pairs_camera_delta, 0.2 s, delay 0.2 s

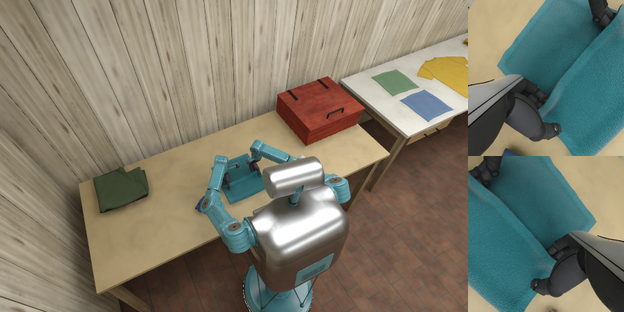R 145 113 1767, 35 89 31, -40 -16 90, 36, tips 15 22 124, 21 72 125, 4 73 126. L -38 185 1716, 22 93 28, 25 22 -94, 36, tips 15 -21 124, 21 -72 125, 4 -72 125. Base. Camera 2299, -4 -62 -78

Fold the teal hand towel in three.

R: position x=-11 y=-17 z=+15 rotation rx=+6.0 ry=-3.1 rz=+2.2 grip=-1 thumb thumb_x=+0 thumb_y=+0 thumb_z=+0 index index_x=+0 index_y=+0 index_z=+0 middle middle_x=+0 middle_y=-1 middle_z=+0 | L: position x=-11 y=-16 z=+15 rotation rx=+6.8 ry=-1.8 rz=+1.1 grip=+1 thumb thumb_x=+0 thumb_y=+0 thumb_z=+0 index index_x=+0 index_y=-1 index_z=+0 middle middle_x=+0 middle_y=+0 middle_z=+0 | base forward=+0 left=+0 turn_left=+0.0
